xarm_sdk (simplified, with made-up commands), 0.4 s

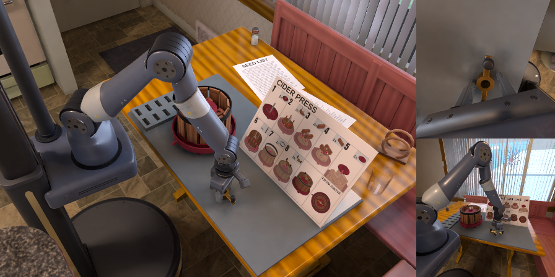R 387 -273 776, -1 1 -100, -86 -51 0, 50. Base. Camera -15 -916 1862, 32 60 -73, 88 -48 0
arm.set_servo_cartesian([387.4, -272.9, 775.9, 179.9, 0.6, -59.5])
arm.set_gripper_position(385)
base.move(0.0, 0.0, 0.0)

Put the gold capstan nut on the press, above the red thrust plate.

arm.set_servo_cartesian([387.9, -273.2, 775.3, 179.9, 0.6, -59.5])
arm.set_gripper_position(184)
base.move(-0.2, 0.0, 0.0)
